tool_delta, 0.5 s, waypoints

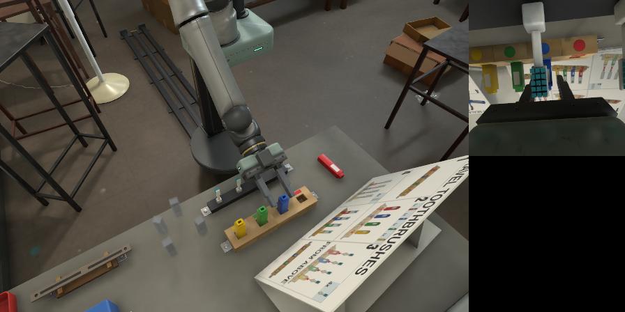R 77 613 357, 45 41 -79, 87 0 49, 41. Camera 688, -4 78 62, 100 6 0

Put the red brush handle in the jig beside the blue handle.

R472515469499522500500
